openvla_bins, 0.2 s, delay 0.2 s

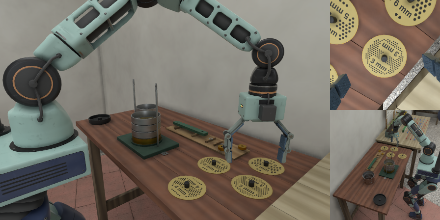R 245 135 561, 2 96 27, 100 -1 -5, 129. Base. Camera 373, -2 -96 -27

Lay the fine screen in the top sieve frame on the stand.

128 135 130 128 128 129 115 128 128 128
